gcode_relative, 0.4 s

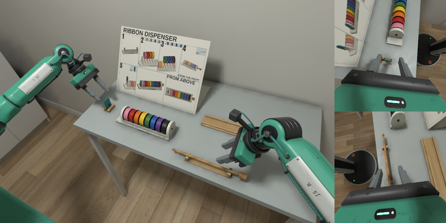R 536 -205 94, 1 57 -82, 100 1 1, 46. L 611 348 97, 1 -59 -80, -100 -1 -1, 50. Base. Camera 150 -261 695, 58 37 -73, 45 -89 -9

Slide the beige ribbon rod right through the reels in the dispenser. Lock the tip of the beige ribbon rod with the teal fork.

T1 G91 G1 X-11.4 Y-63.7 Z-21.3 A3.9 B0.2 C0.0 S46.3
T2 G91 G1 X0.1 Y1.0 Z-4.3
